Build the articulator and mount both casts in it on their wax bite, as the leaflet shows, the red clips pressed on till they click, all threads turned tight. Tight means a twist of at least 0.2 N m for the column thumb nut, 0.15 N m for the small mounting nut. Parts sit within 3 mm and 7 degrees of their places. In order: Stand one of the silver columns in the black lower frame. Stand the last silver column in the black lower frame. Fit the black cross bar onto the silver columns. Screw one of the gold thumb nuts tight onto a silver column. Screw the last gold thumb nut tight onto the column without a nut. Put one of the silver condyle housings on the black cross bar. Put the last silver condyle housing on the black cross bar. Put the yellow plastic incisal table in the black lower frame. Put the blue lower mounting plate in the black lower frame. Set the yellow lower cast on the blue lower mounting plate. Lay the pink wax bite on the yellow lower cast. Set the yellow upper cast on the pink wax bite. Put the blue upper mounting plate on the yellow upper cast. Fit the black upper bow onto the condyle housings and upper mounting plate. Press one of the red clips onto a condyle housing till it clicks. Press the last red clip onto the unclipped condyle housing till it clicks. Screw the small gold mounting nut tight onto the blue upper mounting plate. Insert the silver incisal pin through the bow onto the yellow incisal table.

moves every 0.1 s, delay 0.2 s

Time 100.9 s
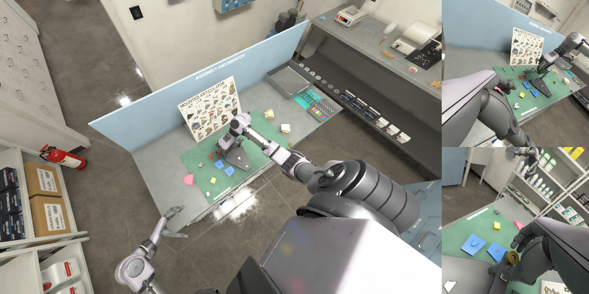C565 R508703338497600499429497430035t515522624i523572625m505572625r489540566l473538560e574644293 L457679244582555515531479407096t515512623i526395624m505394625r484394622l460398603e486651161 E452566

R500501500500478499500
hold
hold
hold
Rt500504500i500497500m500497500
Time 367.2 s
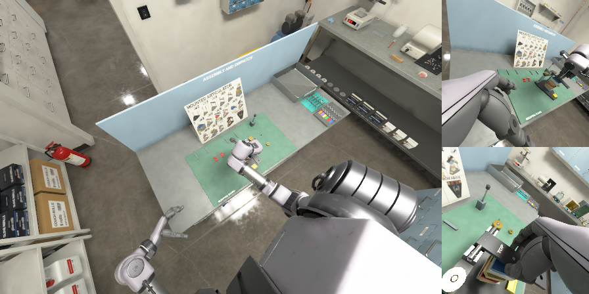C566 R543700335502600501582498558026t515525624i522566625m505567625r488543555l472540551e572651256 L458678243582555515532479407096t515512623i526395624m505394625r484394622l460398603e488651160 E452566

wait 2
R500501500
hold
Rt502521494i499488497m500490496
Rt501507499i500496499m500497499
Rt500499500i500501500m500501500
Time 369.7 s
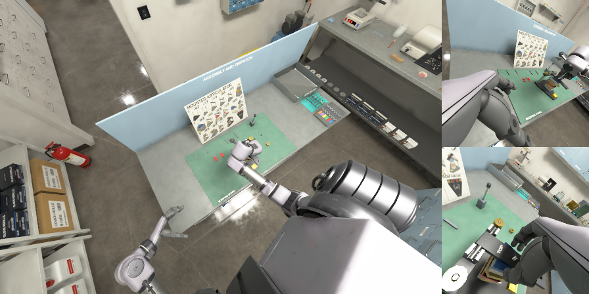C566 R543702335502600501582498558044t515518624i523576626m505576626r489540566l473538559e572651256 L458678243582555515532479407096t515512623i526395624m505394625r484394622l460398603e488651160 E452566

R484476500499479500500
R474478500499469500500
R465484500500461500500
R462490498500457500500
R461493499500455501500
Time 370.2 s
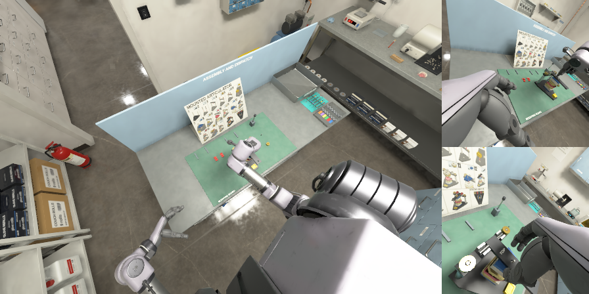C566 R537692336501600501561499580044t515518624i523576626m505576626r489540566l473538559e572651252 L458678243582555515532479407096t515512623i526395624m505394625r484394622l460398603e487651160 E452566

R463496500500454501500
R464499500500453501500
R466503499500454501500
R467505500500454501500
R468509500500454501500
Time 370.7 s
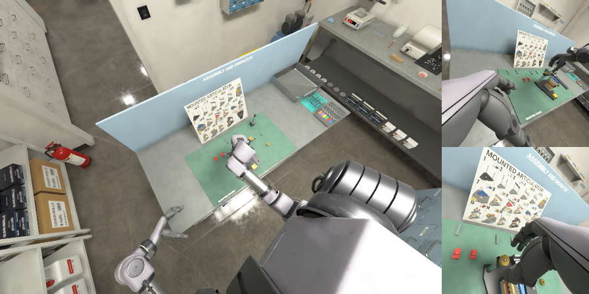C566 R517689335501600501485499599044t515518624i523576626m505576626r489540566l473538559e572650248 L458678243582555515532479407096t515512623i526395624m505394625r484394622l460398603e488651160 E452566

R470514500499453501500
R473520500499454501500
R476524500499455501500
R479528500499455501500
R483532500499454501500
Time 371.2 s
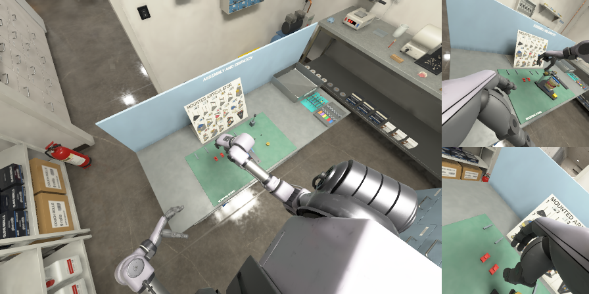C566 R501695335500600501417500555044t515518624i523576626m505576626r489540566l473538559e574651261 L458678243582555515532479408096t515512623i526395624m505394625r484394622l460398603e488651160 E452566

R487537500499454500500
R490540500499456500500
R493538501499463500500
R496535501499469500500
R498528500499478500500
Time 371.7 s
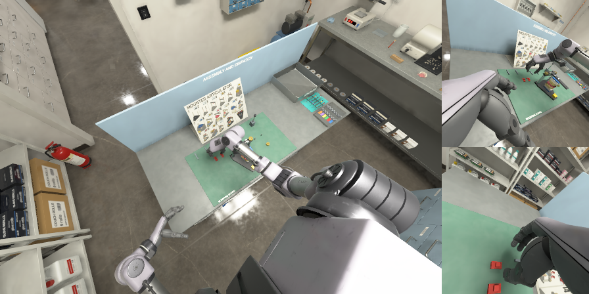C566 R493712335500600501402500478044t515518624i523576626m505576626r489540566l473538559e564649280 L458678243582555515532479408096t515512623i526395624m505394625r484394622l460398603e488651160 E452566

R499521499499486500500
R500513499500493500500
R500507500
hold
hold
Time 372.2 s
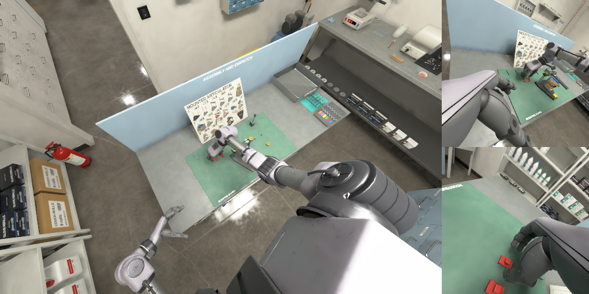C566 R492726335500600499416499445044t515518624i523576626m505576626r489540566l473538559e550645290 L458678243582555515532479407096t515512623i526395624m505394625r484394622l460398603e488651160 E452566

hold
hold
R500505500t500503500i500495500m500496500
R500509500t500505500i499494500m500495500
R500511499i499493500m500495500
R500509500t500504500i500495500m500495500
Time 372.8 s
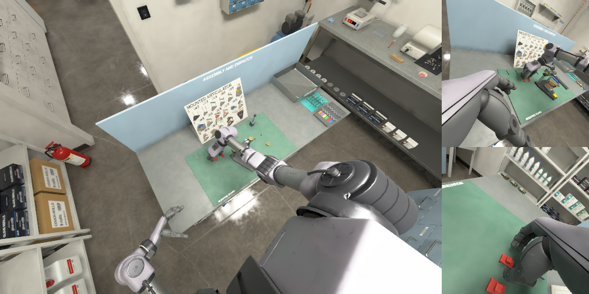C566 R492728335500600500416499445040t515519624i523574626m505574626r489540566l473538559e549645290 L458678243582555515532479407096t515512623i526395624m505394625r484394622l460398603e488651160 E452566

R500507500t500504500m500496500
R500505500
R500503500t500503499i500497499m500498499
Rt501509498i500495498m500495498r500500498l500500498
Rt500501500i500500499m500499500r500500501l500500501
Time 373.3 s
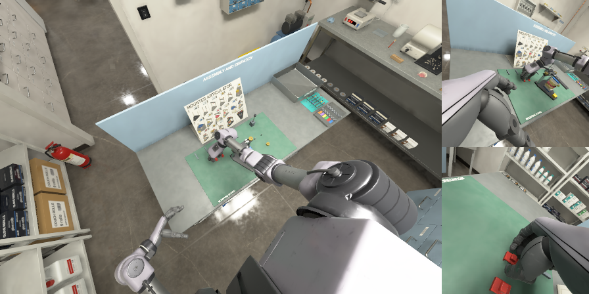C566 R492732335500600500417499445028t515525624i522568626m505568625r489540566l473538559e547644292 L458678243582555515532479407096t515512623i526395624m505394625r484394622l460398603e488651160 E452566

R500501500i500502501m500501501r500500501l500500501
Ri500503501
R500500500
Rt500500501i500498500m500498500
Rt500504500i500495500m500494500
Rt500505500
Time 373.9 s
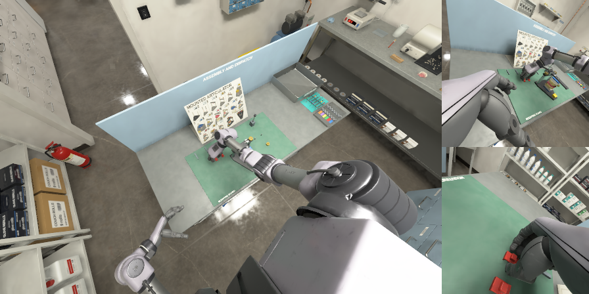C566 R492732335500600500416499445026t515527624i522567625m505567626r489540566l473538560e546644292 L458678243582555515532479407096t515512623i526395624m505394625r484394622l460398603e488651160 E452566

Rt500506500i499495500m500494500
Ri500495500m500494500
Rt500504500i500495500m500494500
Rt500505500i499494500m500494500
Rt500501500i499494500m500499500
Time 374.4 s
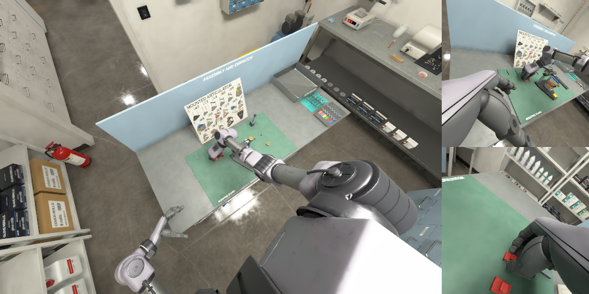C566 R492732335500600500416499445013t515532625i522561626m505559626r489540566l473538560e546644292 L458678243582555515532479407096t515512623i526395624m505394625r484394622l460398603e488651160 E452566

Rt500502499i500499499m500498499
Rt501515495i500494497m500492496r500500498l500500499
Rt503528489i499488495m500486493r500500497l500500497
Rt504536483i499483493m500483490
Rt504533484m500482490r500500497
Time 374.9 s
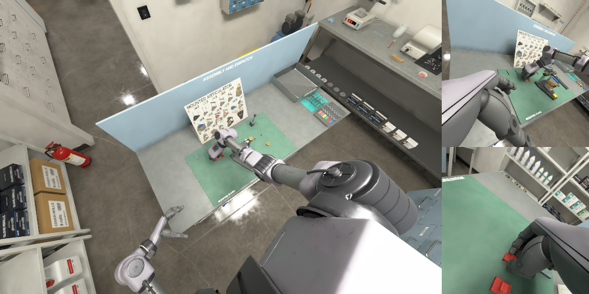C566 R492732335500600500416499445007t515534624i521557625m505556626r489540565l473538559e546644292 L458678243582555515532479407096t515512623i526395624m505394625r484394622l460398603e488651160 E452566

Rt504533484i499482492m500480489r500500497l500500498
Rt505532485l500500498
Rr500500497l500500498
Rt505532484l500500498
R500500500
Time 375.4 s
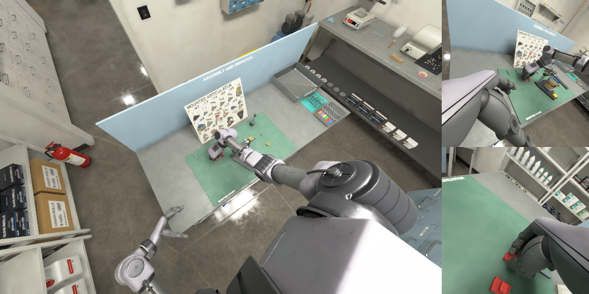C566 R492732335499600500417499445005t515537624i521556625m505557626r489540561l473538555e546644292 L458678243582555515532479407096t515512623i526395624m505394625r484394622l460398603e488651160 E452566

R500496500r500501497l500501498
R500489500
R501480500500499500500t503524490i499485494m500483491l500501498
R503472501500498500500t503522491i499487494m500484491r500501499l500501498
R507463502500497500500t503523490i499486494m500483491
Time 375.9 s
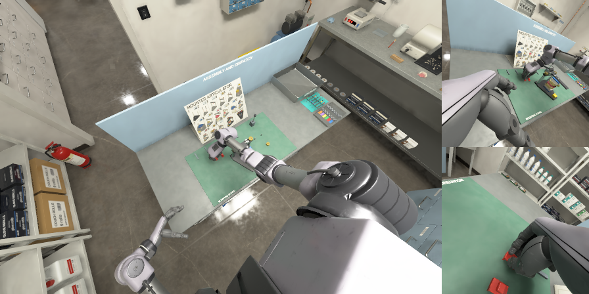C566 R491730335500600500416499445005t515537624i521556625m505557626r488541557l473539553e548645291 L458678243582555515532479407096t515512623i526395624m505394625r484394622l460398603e488651160 E452566

R512455503500496500500t504527488i499484493m500482490r500502499l500501499
R520454505499494500500t504530486i499483493m500481489
R527456507499494500500t505532485i499482492m500480488
R535462509499494500500
R541468510499493500500
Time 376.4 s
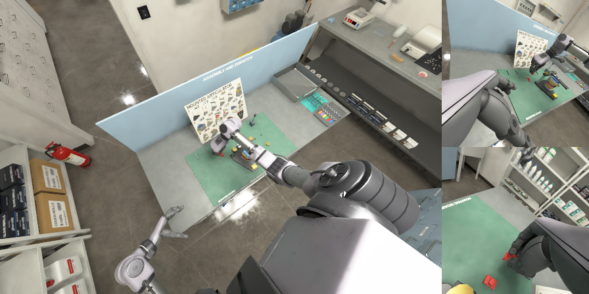C566 R498708337499600500421500439005t515537624i521556625m505557626r488543556l472540551e560646290 L458678243582555515532479407096t515512623i526395624m505394625r484394622l460398603e487651160 E452566

R545473511499493500500
R545479511499495500500
R542485510499496500500
R534492509499497500500
R523500506t503524490i499485494m500483490
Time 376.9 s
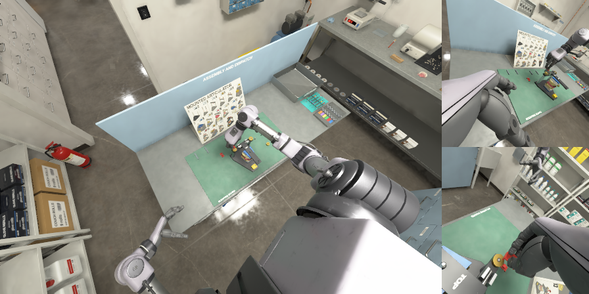C566 R519693341500600500427500431005t515537624i521556625m505557626r488543556l472540551e584637299 L458678243582555515532479407096t515512623i526395624m505394625r484394622l460398603e487651160 E452566

R513507503500499500500t503522491i499487495m500484491
R505508501
R501506501
hold
hold
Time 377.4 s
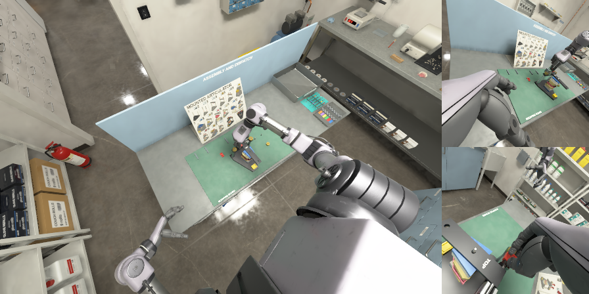C566 R528694344499600500429499429005t515537624i521557626m505556626r488543556l472540551e593631302 L458678243582555515532479408096t515512623i526395624m505394625r484394622l460398603e488651160 E452566

hold
R501500500498500503500
R501501500496500506500
R502502501495501508500
R501502501496501508500
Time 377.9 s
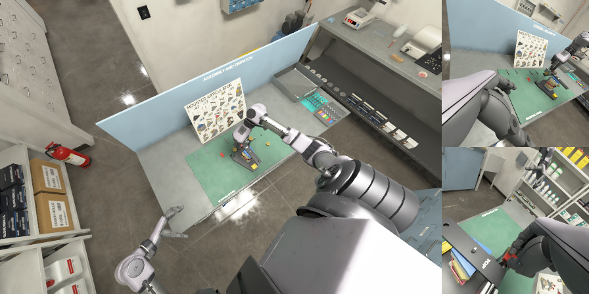C566 R528695344497600498429496429005t515537624i521557626m505556626r488543556l472540551e593631302 L458678243582555515532479407096t515512623i526395624m505394625r484394622l460398603e488651160 E452566

R502502500497501505500
R501503500
R500505500
R499505500
R500504500
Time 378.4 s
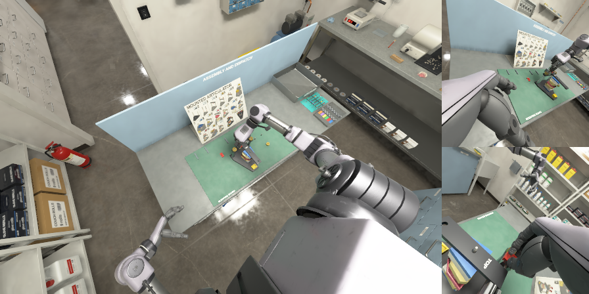C566 R528696344488599493429486431005t515537624i521557626m505556626r488543556l472540551e594629304 L458678243582555515532479407096t515512623i526395624m505394625r484394622l460398603e488651160 E452566

R500504500
hold
R500501500
Rt502523491i499486494m500483490
Rt502521492
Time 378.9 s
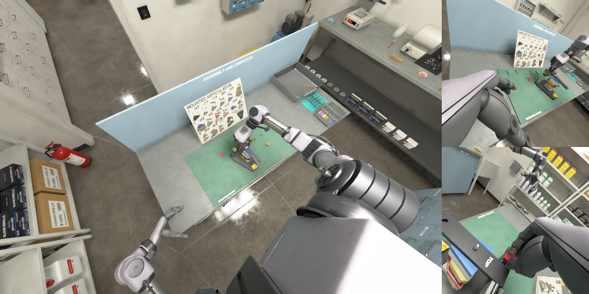C566 R528698344488599493429486431005t515537624i521557626m505556626r488543556l472540551e593631303 L458678243582555515532479407096t515512623i526395624m505394625r484394622l460398603e488651160 E452566

Ri499487495
R500502500500499501500t502522491m500484491
R501504500
R501506500t503524490i499487494m500483490
R501508500499500500500t503527488i499485493m500481489
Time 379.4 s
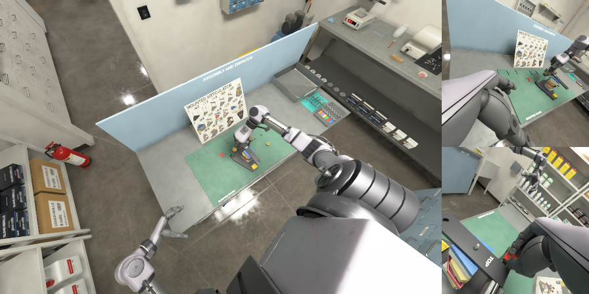C566 R528698344487599493430486430005t515536624i521556625m505556626r488543556l472540551e593631303 L458678243582555515532479407096t515512623i526395624m505394625r484394622l460398603e488651160 E452566

R501510500t503529486i499483492m500480488
R501510500t504533483i499482492m500481489
Rt504532484
hold
hold
R500508499t502517494i499490497m500490496
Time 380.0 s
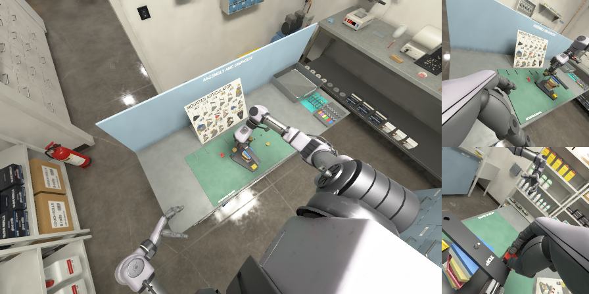C566 R528699344486599491430484430005t515538623i521557625m505557626r488543556l472540551e592631304 L458678243582555515532479407096t515512623i526395624m505394625r484394622l460398603e488651160 E452566

R500505499t500500499i500499500m500499500
R500503499t500499500i500501500m500501500
R500501499
R500500500t500499500i500502500m500501500
Ri500502500m500501500
Rt500496500i501505500m500505499
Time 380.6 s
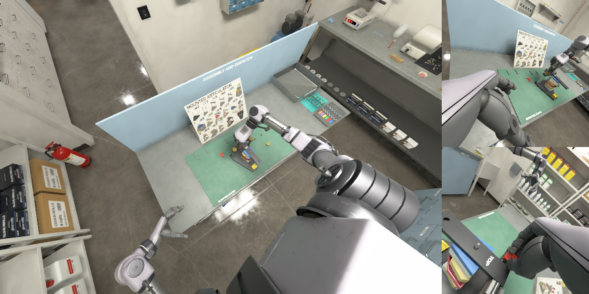C566 R528698344487599492430485430009t515535624i521559626m505559627r488543556l472540551e592631304 L458678243582555515532479407096t515512623i526395624m505394625r484394622l460398603e488651160 E452566

Rt500492501i501509500m500509499r500498504l500499504
Rt500490501i501507500m500507499r500499505
Rt500495501i500503500m500503500r500499505l500499505
R500499500t500499500r500499506l500499504
R500495500501503499500t499500500i500501500m500501500l500499504
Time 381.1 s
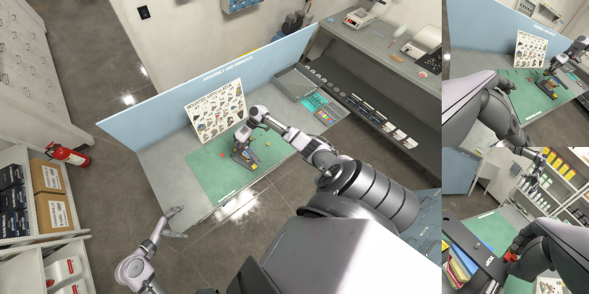C566 R528698344487599492430485430025t515527624i522567625m505567626r488542559l473539554e592631304 L458678243582555515532479407096t515512623i526395624m505394625r484394622l460398603e488651160 E452566

R500489500502508498500i500501500r500499504l500499503
R500483500503517496500t500499500r500499502
R498479500503526495500
R495476501503535493500
R491475501503542492500
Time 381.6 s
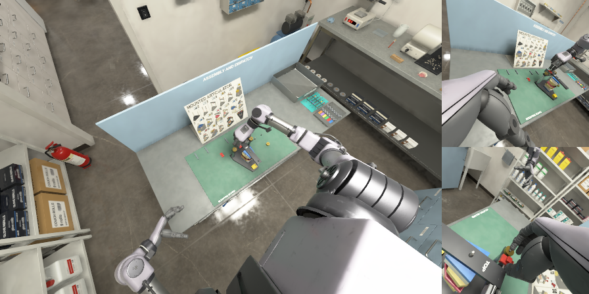C566 R528694344490599496422489439026t515526624i522568625m505567626r489541565l473538559e599627303 L458678243582555515532479407096t515512623i526395624m505394625r484394622l460398603e487651160 E452566

R488475501502546492500
R485475502501548492500
R483477504500548493500
R482479505499549494500
R481482505498548495500
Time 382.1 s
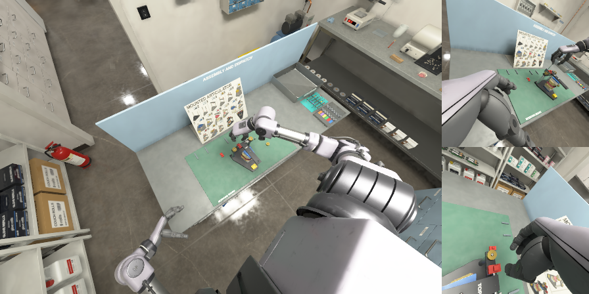C566 R524680345506600501401506515027t515526624i522568625m505568626r489540566l473538559e611621298 L458678243582555515532479407096t515512623i526395624m505394625r484394622l460398603e487651160 E452566

R480485505498548496500
R478489504498546497500
R479493503499543498500
R481496502500536499500
R484499501500531499500
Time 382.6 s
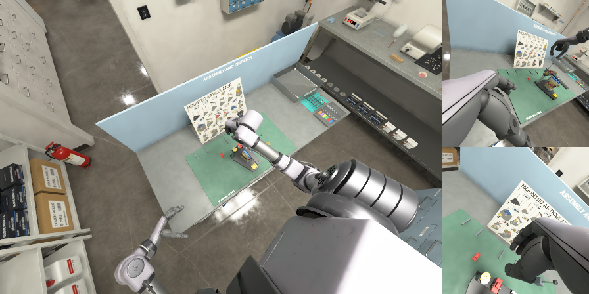C566 R514673347508599489445513583027t515526624i522568625m505568626r489540566l473538559e584645281 L458678243582555515532479408096t515512623i526395624m505394625r484394622l460398603e488651160 E452566

R485502501501529499500
R484505501502531500500
R483510500503537500500
R483515500503542499500
R483520499504546498500
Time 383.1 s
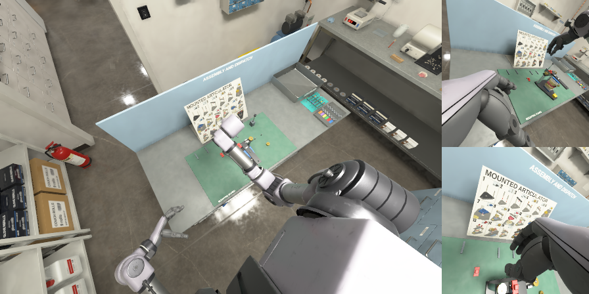C566 R505673348500599488499512599027t515526624i522568625m505568626r489540566l473538559e555651271 L458678243582555515532479408096t515512623i526395624m505394625r484394622l460398603e488651160 E452566

R486525498506547497500
R489531496506546496500
R492537495505542495500
R497545494503527496500
R502553492502513498500
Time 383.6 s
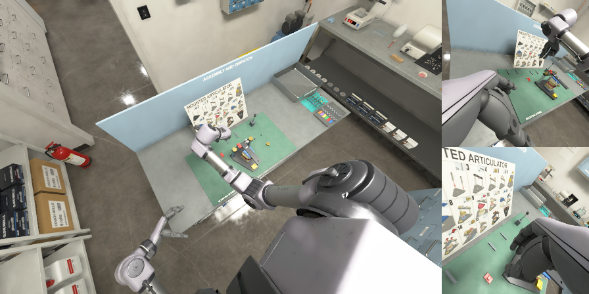C566 R498686348498600498572503569027t515526624i522568625m505568626r489540566l473538559e534648268 L458678243582555515532479408096t515512623i526395624m505394625r484394622l460398603e488651160 E452566

R507556489
R508553490
R507548493
R505540495
R503532497
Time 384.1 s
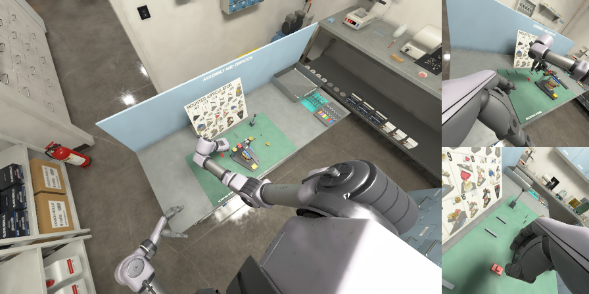C566 R500710344501600500583499555027t515526624i522568625m505568626r489540566l473538559e531647269 L458678243582555515532479407096t515512623i526395624m505394625r484394622l460398603e488651160 E452566

R502524498
R501515500
R500507501
R500503501
hold
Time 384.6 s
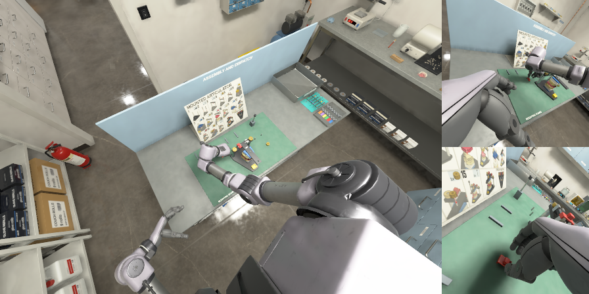C566 R502726342501600500583499555027t515526624i522568625m505568626r489540566l473538559e530646272 L458678243582555515532479407096t515512623i526395624m505394625r484394622l460398603e488651160 E452566

hold
hold
R500504499
R499509499
R499510499
R499508500
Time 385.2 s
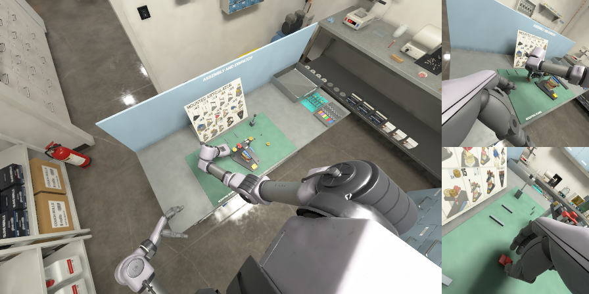C566 R502727342501600500583499555027t515526624i522568625m505568626r489540566l473538559e529646272 L458678243582555515532479407096t515512623i526395624m505394625r484394622l460398603e488651160 E452566

R500507500
R500506500
hold
R500501500
hold
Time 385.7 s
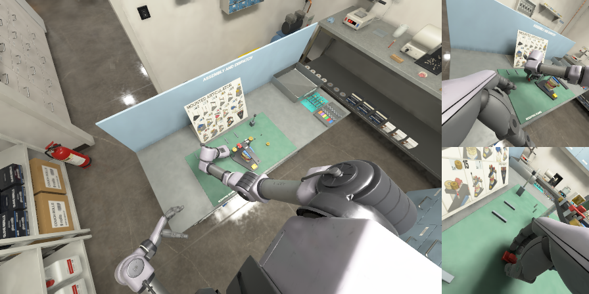C566 R501732342501600500583499555027t515526624i522568625m505568626r489540566l473538559e527644275 L458678243582555515532479407096t515512623i526395624m505394625r484394622l460398603e488651160 E452566

hold
Rt500504500i500496500m500496500
Rt500505500i499495500m500494500
Rt500505500i499495500
Rt500505500i499494500m500494500
Rt500504500i499494500m500494500
Rt500504500i499494500m500494500
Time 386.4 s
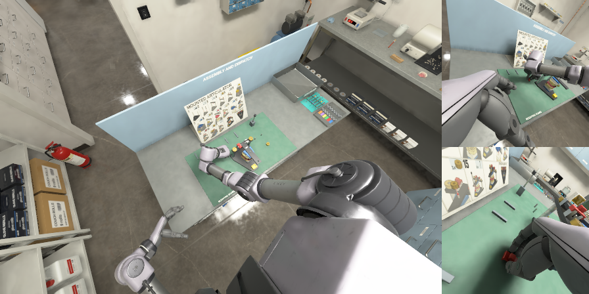C566 R501732342501600500583499555017t515531624i522563626m505562626r489540566l473538559e527644275 L458678243582555515532479407096t515512623i526395624m505394625r484394622l460398603e488651160 E452566

Rt500504500i499494500m500494500
Rt500501499i500498499m500499499
Rt501514495i499493497m500494496r500500499l500500499
Rt503527489i499488494m500488493r500500497l500500497
Rt504535483i499483492m500484491
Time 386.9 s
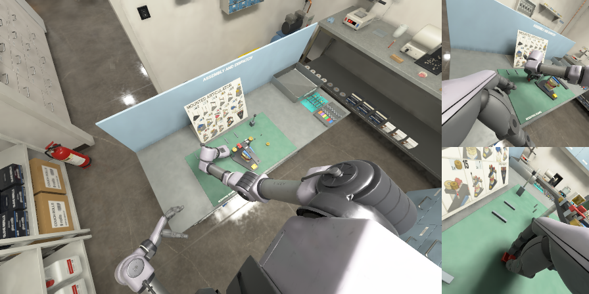C566 R501732342501600500583499555009t515533625i521557626m505557626r489540566l473538559e527644275 L458678243582555515532479407096t515512623i526395624m505394625r484394622l460398603e488651160 E452566

Rt504532485m500483491r500500497
Ri499483493m500482490r500500497l500500498
Rl500500498
R500501500r500500497l500500498
Ri498481492r500501497l500501498
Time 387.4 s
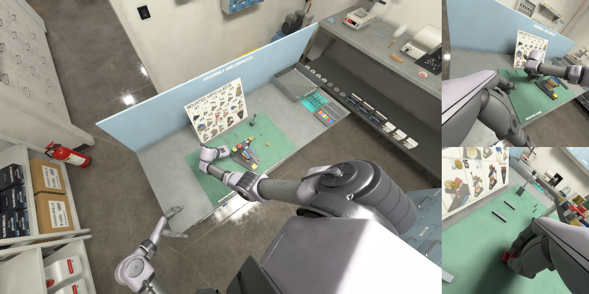C566 R501732342501600500583499555005t515537623i521557625m505557626r489540562l473538556e527644275 L458678243582555515532479407096t515512623i526395624m505394625r484394622l460398603e488651160 E452566

hold
R500498500r500501498l500501498
R500493500
R500484500i498480491r500501498l500501498
R501476500
